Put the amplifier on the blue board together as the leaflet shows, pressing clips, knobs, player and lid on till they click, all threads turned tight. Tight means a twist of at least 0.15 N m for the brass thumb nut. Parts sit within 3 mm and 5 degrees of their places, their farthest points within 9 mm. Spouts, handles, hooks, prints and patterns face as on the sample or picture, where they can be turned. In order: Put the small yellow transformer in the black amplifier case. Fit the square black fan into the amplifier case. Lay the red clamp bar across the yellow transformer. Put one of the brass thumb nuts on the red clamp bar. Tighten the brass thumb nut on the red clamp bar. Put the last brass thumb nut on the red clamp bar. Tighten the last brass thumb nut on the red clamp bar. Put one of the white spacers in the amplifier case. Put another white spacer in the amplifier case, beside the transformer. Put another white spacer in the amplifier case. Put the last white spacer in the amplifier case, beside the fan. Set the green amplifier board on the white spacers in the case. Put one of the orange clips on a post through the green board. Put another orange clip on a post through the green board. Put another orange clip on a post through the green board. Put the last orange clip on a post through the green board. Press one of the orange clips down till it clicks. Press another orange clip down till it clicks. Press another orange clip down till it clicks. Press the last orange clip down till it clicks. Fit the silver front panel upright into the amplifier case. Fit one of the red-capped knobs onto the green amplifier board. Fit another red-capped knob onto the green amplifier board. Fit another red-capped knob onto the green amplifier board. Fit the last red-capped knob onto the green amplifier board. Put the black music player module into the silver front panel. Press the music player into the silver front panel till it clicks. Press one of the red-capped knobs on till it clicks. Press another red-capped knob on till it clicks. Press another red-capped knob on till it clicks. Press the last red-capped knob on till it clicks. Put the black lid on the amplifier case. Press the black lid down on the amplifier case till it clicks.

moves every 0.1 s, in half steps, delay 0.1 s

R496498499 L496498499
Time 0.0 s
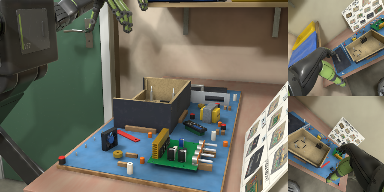C516 R474515482499600500595501469096t515488623i521606624m504606625r487607622l472604602e419481422 L484501561500600500405500531096t515512623i521394624m504394625r487393622l472396602e457483639

L493492495
L485482490502498500500
L467482473504498503500
R498498498 L444490454505496505500
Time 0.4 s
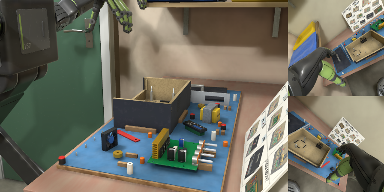C516 R474515483499600500595501469096t515488623i521606624m504606625r487607622l472604602e419481422 L481499559499600501405499530096t515512623i521394624m504394625r487393622l472396602e458480636

L432506436507494505500
L432518426507492505500
L439530421504492503500e517444420
L449542418500492500500e514448413
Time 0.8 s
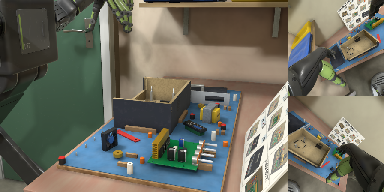C516 R474515482499600500595501469096t515488623i521606624m504606625r487607622l472604602e419481422 L468503544496600506403495525096t515512623i521394624m504394625r487393622l472396602e463468621

L459550417499492496500
L471556419497492492500
L481564423496490487500
L490568426496488485500
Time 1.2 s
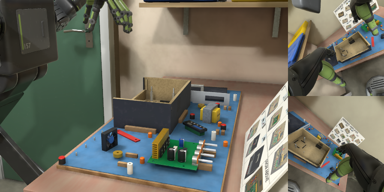C516 R474515482499600500595501469096t515488623i521606624m504606625r487607622l472604602e419481422 L462515526502600505402501518096t515512623i521394624m504394625r487393622l472396602e466460599

L500574431495490481500
L507578438491492479500
L517582450488494474500
L528586461486498472500e506524412
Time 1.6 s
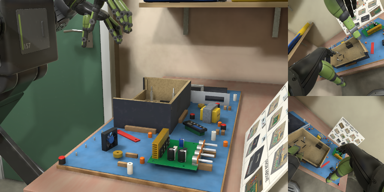C516 R474515482499600500595501469096t515488623i521606624m504606625r487607622l472604602e419481422 L465532512518598500402518511096t515512623i521394624m504394625r487393622l472396602e469461576

L540586475482504469500e510534431
L550584489482510469500
L558572502485518476500e539562495
L567556510490526484500e557578553
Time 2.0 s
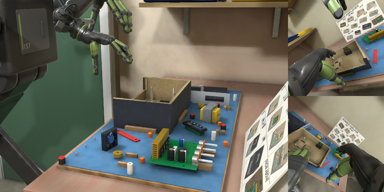C516 R474515482499600500595501469096t515488623i521606624m504606625r487607622l472604602e419481422 L476550508537592488409539515096t515512623i521394624m504394625r487393622l472396602e473471566

L578538509498528498500e551562594
L586522504509528511500e524526602
L587510496516526518500e504498585
L580504491519522523500e496488560
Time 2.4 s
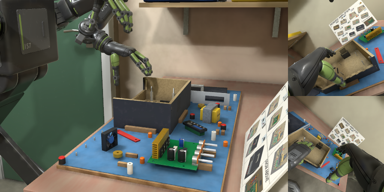C516 R474515482499600500595501469096t515488623i521606624m504606625r487607622l472604602e419481422 L493557508529595485412532535096t515512623i521394624m504394625r487393622l472396602e480478584

L564502489515516520500e496492532
L546504490510512514500e498498512
L525506495505506509500
L510502499501502504500
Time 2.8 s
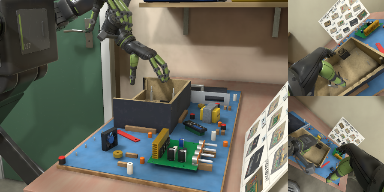C516 R474515482499600500595501469096t515488623i521606624m504606625r487607622l472604602e419481422 L503559506516598492413518546096t515512623i521394624m504394625r487393622l472396602e479477588

hold
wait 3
L498498502
R498498502
hold
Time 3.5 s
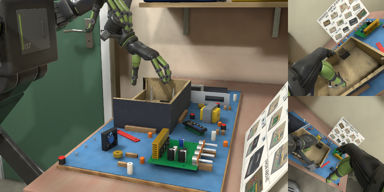C516 R474515482499600500595501469096t515488623i521606624m504606625r487607622l472604602e419481422 L503559506515598492413517546096t515512623i521394624m504394625r487393622l472396602e479477588

L498496502
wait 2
R498496502
R498488502e500490500 L498488502e500490498
R498472502e500476500 L498472502e500474498
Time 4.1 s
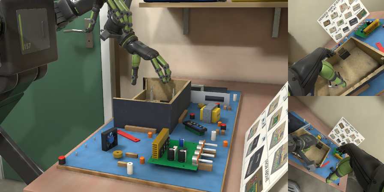C516 R474514482499600500595501469096t515488623i521606624m504606625r487607622l472604602e419480422 L503558506515598492413517546096t515512623i521394624m504394625r487393622l472396602e479477588

R498458502e500462500 L498458500e500460498
R498448502e500456502 L498448502e498454500
R500448500e500456502 L498448502e498454502
R498452502e500458500 L498452502e500458500
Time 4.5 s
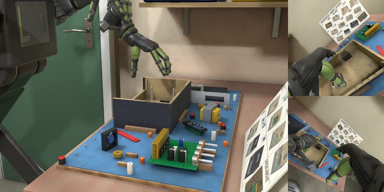C516 R474505482499600500595501469096t515488623i521606624m504606625r487607622l472604602e419471422 L503549506515598492413518546096t515512623i521394624m504394625r487393622l472396602e478467588

R498456502e500458500 L500456500e500458498
R498458502e500460500 L500458502e500460498
R498460502e500462500 L498460502e500462498
R498460502e500462500 L498460502e502464500
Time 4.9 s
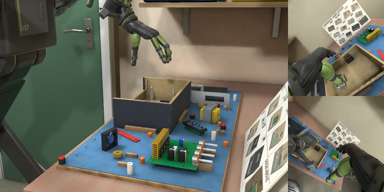C516 R474496482499600500595501469096t515488623i521606624m504606625r487607622l472604602e419462422 L503540506515598492413517546096t515512623i521394624m504394625r487393622l472396602e478458588

R498468502e502466498 L498468502e505468497
Re503478496 L498482502e505480495
hold
hold
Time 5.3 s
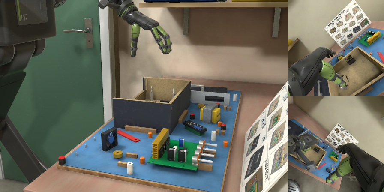C516 R474491482499600500595501469096t515488623i521606624m504606625r487607622l472604602e419457422 L503535506515598492413517546096t515512623i521394624m504394625r487393622l472396602e479453588

hold
R496494501
hold
B506497507
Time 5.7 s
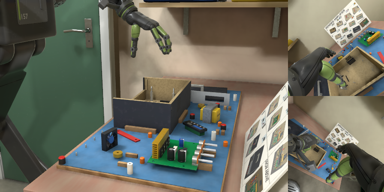C516 R474491482499600500595501469096t515488623i521606624m504606625r487607622l472604602e419457422 L503535506515598492413517546096t515512623i521394624m504394625r487393622l472396602e479453588

B517490521
B530483537
B539479546
B542478549
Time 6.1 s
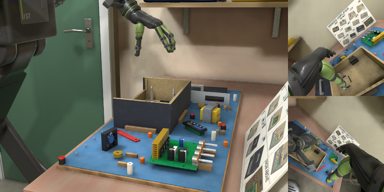C516 R483490483500600500597500477096t515488623i521606624m504606625r487607622l472604602e438457417 L511534509516598492410518539096t515512623i521394624m504394625r487393622l472396602e482453588

B538480544
B527485532
B513493515
hold
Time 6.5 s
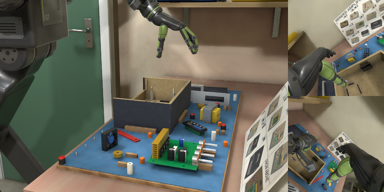C516 R504492481498600501599502488096t515488623i521606624m504606625r487607622l472604602e460456413 L527536511516599495406517528096t515512623i521394624m504394625r487393622l472396602e486453588

hold
R495496503
hold
hold
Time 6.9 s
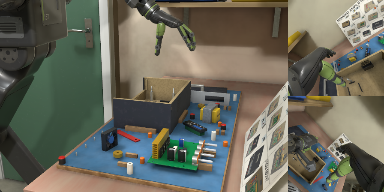C516 R500490484499600500599500488096t515488623i521606624m504606625r487607622l472604602e459457413 L524534513517598494406518528096t515512623i521394624m504394625r487393622l472396602e486453588

hold
hold
hold
hold
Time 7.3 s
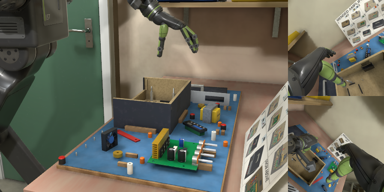C516 R502491483499600500599501488096t515488623i521606624m504606625r487607622l472604602e459457413 L526535512516599495406517528096t515512623i521394624m504394625r487393622l472396602e486453588

hold
hold
Ri501500500m501500500r500484501l500495502
Ri502500500r500456492l502471507
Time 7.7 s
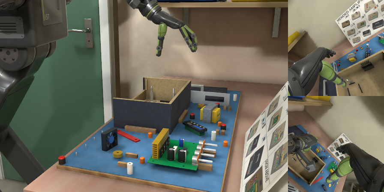C516 R502491483499600500599501488096t515488623i521606624m504606625r487606622l472604602e459457413 L526535512517598495406517528096t515512623i521394624m504394625r487393622l472396602e486453588

Ri502500500m502500500r502439465l506443491
Rr503455448l507443463
Rl504470455
Rl500494469
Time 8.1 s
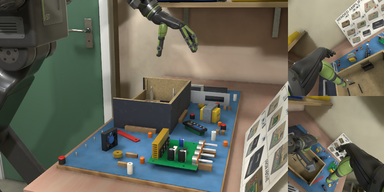C516 R502491483499600500599501488096t515488623i523606624m506606625r490540578l479539580e459457413 L525535512517598495406517528096t515512623i521394624m504394625r487393622l472396602e486453588

Rl500502489
Rt500503501i500496501m500496500r500501496l501501496
R502496502500498500500t500511501i500492501m500489500 L492492503
R506494503500494498500t500510501 L481486507
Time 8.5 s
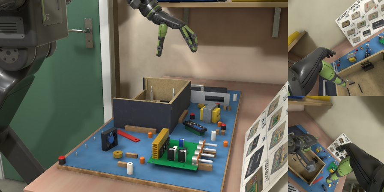C516 R502491483499600500599501488096t515490624i523603625m506604625r490540568l479539560e459457413 L525535512517598495406517528096t515512623i521394624m504394625r487393622l472396602e486453588

R516510504501486496500t500505500i501495500m500495500 L461494517502500500500
R525534508503480496500t500502500m500499500r500500499 L442508526502498502500
R535560509503474494500t500501500i500498500m500499500 L432518539503498505500e493498521
R543574510503468492500 L429524548503500507500
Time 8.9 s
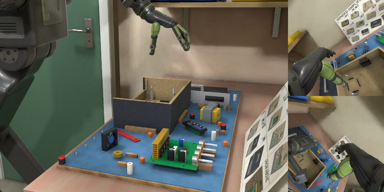C516 R507495484501600501600499500082t515498624i524596625m506596625r490540566l479539560e460463411 L516535516516599496405516528096t515512623i521394624m504394625r487393622l472396602e484452592

R547580509503466492500 L439530562503502507500e494534558
R547580511505466493500 L453540572501504506500e493574592
R549582513505466493500 L469550574498504502500e486604613
R549582513503466490500 L481558574494502499500e468622611
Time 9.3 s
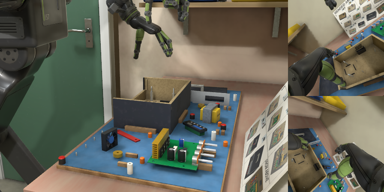C516 R517513486505600505597494524081t515499624i524595625m506595625r490540566l479539560e461477408 L504543530512599497405512530096t515512623i521394624m504394625r487393622l472396602e482466610

R547582511503466490500 L492564572493498495500e453618600
R547582509505466493500 L500568569493496491500e443602587
R547582509505466493500e506530503 L513566564497496492500e442578567
R549582509505466491500e510548514 L525562564501496494500
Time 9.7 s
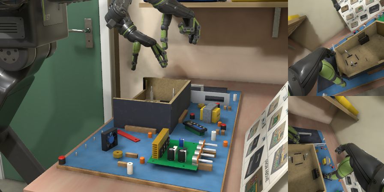C516 R528531489509599509587488548081t515499624i524595625m506595625r490540566l479539560e462487408 L504557545516598492406518528096t515512623i521394624m504394625r487393622l472396602e471488629

R550580507505466491500e515556520 L533550567503498496500e445532547
R550584507505466493500 L533538569502500498500e441524544
R549584509503466492500 L524530562504502501500e453512534
R549576511503466490500 L514516544502504500500e471494520
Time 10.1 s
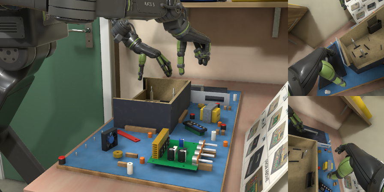C516 R539550491511598515571482568081t515499624i523595625m506595625r490540566l479539560e466498414 L511568560518598494406519527096t515512623i521394624m504394625r487393622l472396602e459492637

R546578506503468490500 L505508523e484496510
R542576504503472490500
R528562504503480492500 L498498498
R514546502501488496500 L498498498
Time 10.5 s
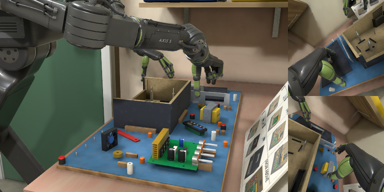C516 R549567493512597520554476581081t515499624i523595625m506595625r490540566l479539560e469513425 L512570564517598494406518529096t515512623i521394624m504394625r487393622l472396602e457492639

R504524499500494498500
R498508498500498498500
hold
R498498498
